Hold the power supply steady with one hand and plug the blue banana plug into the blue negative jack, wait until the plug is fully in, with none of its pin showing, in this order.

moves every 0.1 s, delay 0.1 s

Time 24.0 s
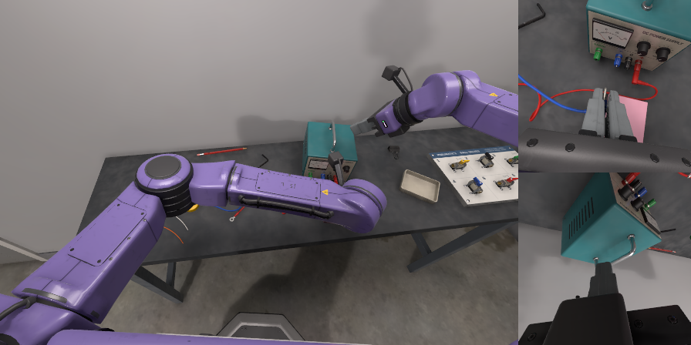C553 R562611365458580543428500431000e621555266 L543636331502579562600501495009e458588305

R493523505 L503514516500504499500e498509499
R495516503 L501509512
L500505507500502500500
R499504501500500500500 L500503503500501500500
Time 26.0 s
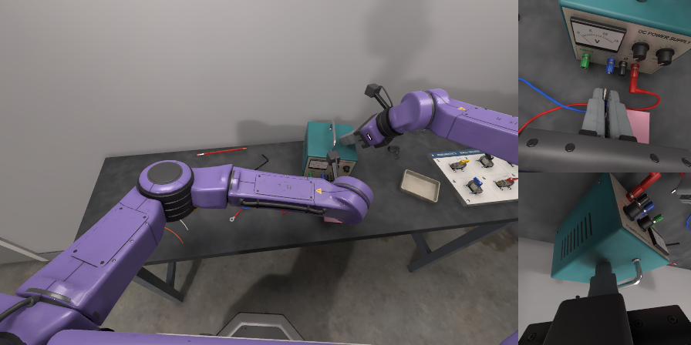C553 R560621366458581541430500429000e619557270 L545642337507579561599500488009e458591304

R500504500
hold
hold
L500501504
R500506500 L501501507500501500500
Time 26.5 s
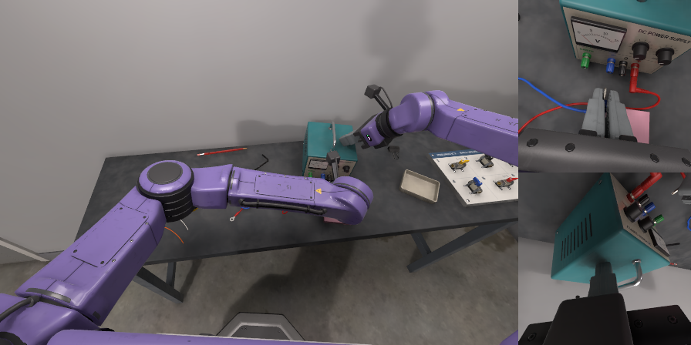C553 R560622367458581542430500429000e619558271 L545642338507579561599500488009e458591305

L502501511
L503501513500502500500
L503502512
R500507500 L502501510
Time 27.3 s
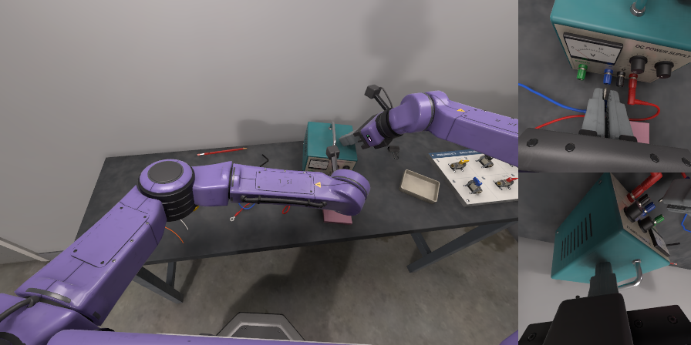C553 R560622367458580542430501429000e619558271 L546642342509579561599500486009e458590305

hold
hold
L500501502
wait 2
L501501502
hold
L501501501
hold
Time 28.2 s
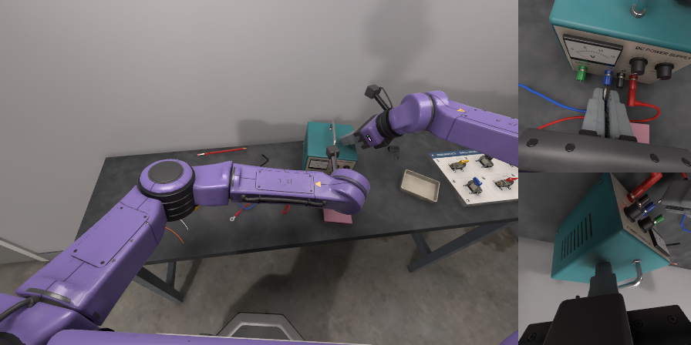C553 R560622367458580542430501429000e619558271 L546642343509579561599500486009e458590305

L501501501
L501501502
L502501504
L502501506
L502500507
L501500508e501503499
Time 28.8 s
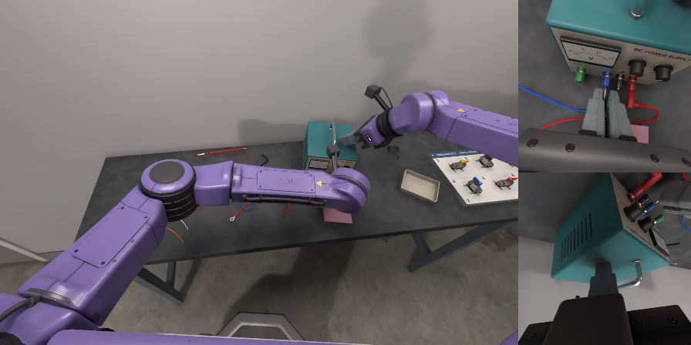C553 R560622367458580542430501429000e619558271 L547643344508579561599500486009e459590305

L501500508
L502501509
L502501508
L502501509
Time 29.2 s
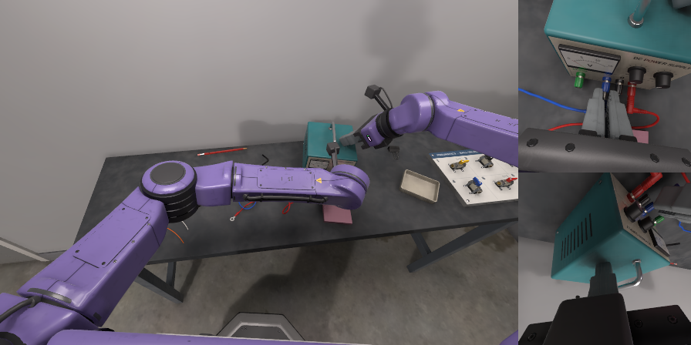C553 R560622367458580542430501429000e619558271 L547643346508579561599500486009e459591305

L502501510
L502501509
L502501510
L502501511
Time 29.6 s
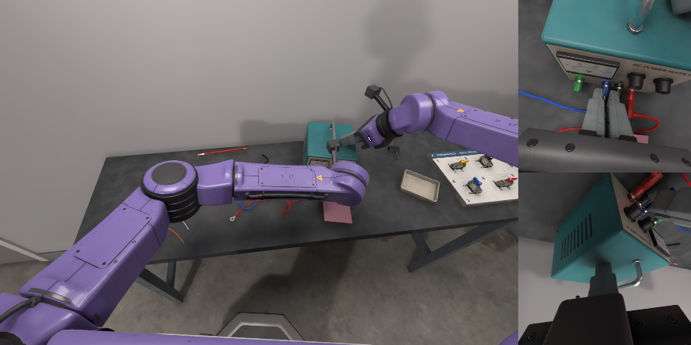C553 R560622367458580542429501429000e619558271 L547643347508579561599500486009e460591305

R499508500 L502501513
hold
L502501510
hold
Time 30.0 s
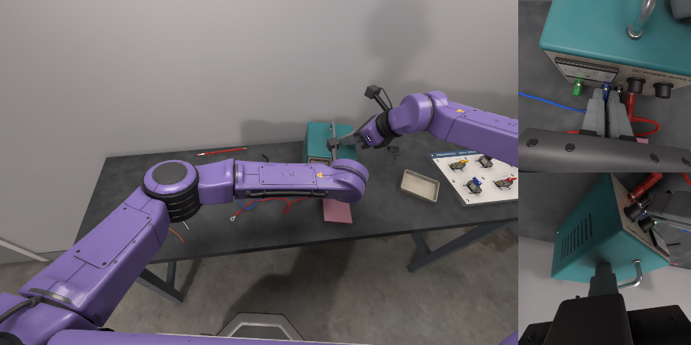C553 R560622367458580543429501429000e619558272 L548643349508580560599501486009e461590305

R500509500
L501502503500500500500
hold
hold
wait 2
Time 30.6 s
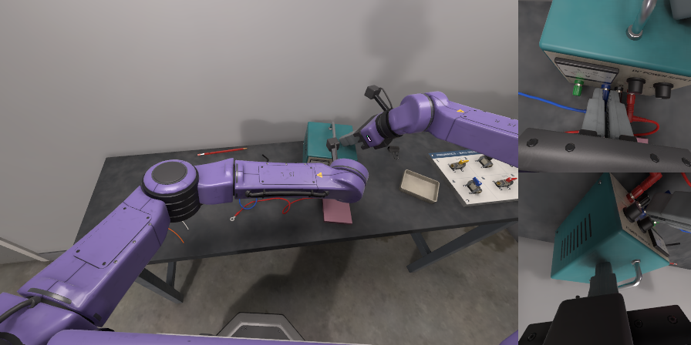C553 R560622367458580543429501429000e619558271 L548643348508580560599500486009e461590305

L501502503
hold
hold
L501502503500500500514
L501502503500500500505
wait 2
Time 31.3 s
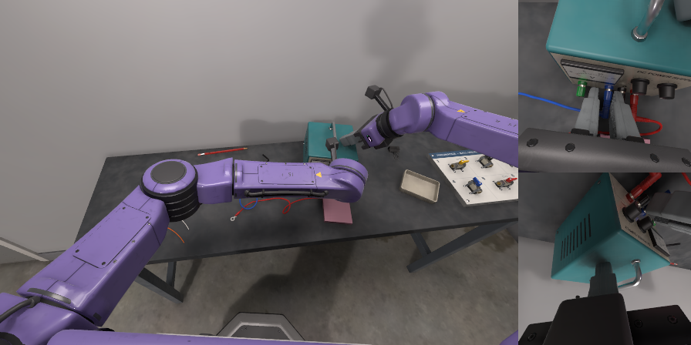C553 R560622367458580542429501429000e620558271 L548642348508580560599500486014e461590305

R500507500 L501502502
R500504500 L501500501
R501498499 L501498499
R502488498 L501493495
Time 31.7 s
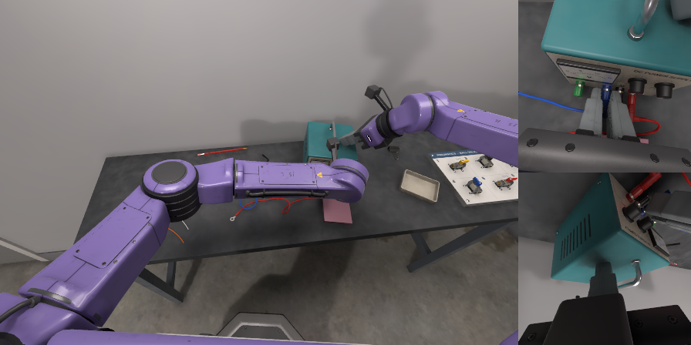C553 R560622367458580542429501429000e619558271 L547642348508580560599501486013e461590305

R504477496 L500488489
R506465494 L498482481e495493503
R508459490 L495478474e494495503
R511456488 L495477470
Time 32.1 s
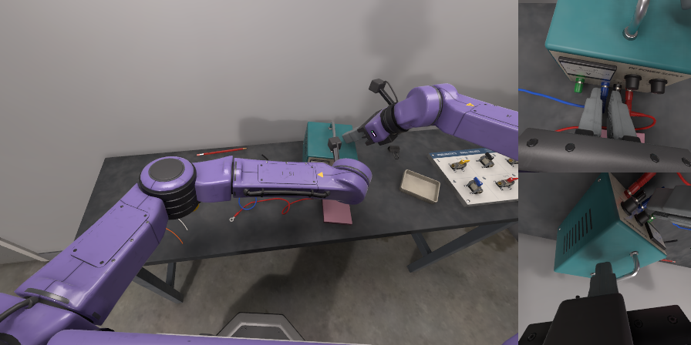C553 R561616365458581541429500429000e620556268 L547639345508580560599500486014e459588304

R513457487500500500540 L495478470500500500540
R512465489500500500540 L497482475500500501540
R509474491500499500540 L497487482500500501540
R505485495499499500526 L498493490499500501514
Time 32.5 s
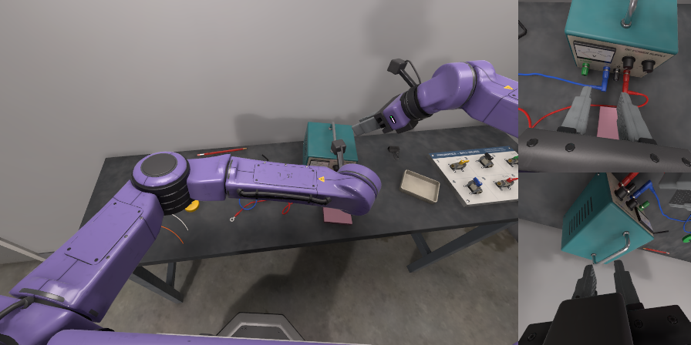C553 R565603362458581542429500429040e622554262 L546632336509579560599500486052e457586306

R502493498
hold
R499500500500500500500
hold
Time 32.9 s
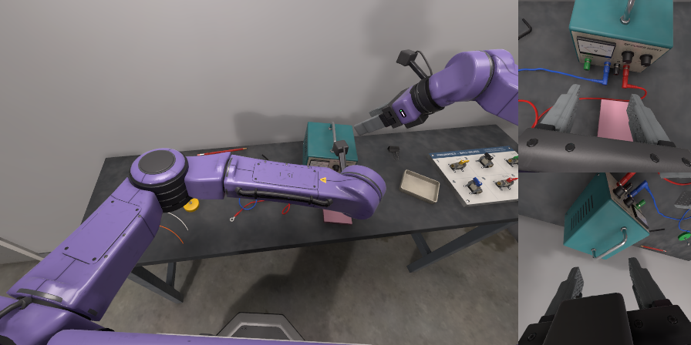C553 R566599360458581541430500429066e623553261 L545631334508580560599501486066e457585306

R500500499
hold
hold
hold
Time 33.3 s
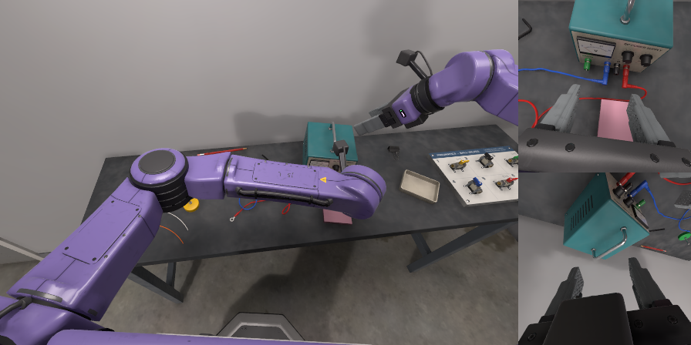C553 R566599360458581541430500429066e623554261 L545631334508580560599501486066e457585306

hold
L500499499
L500499498
hold
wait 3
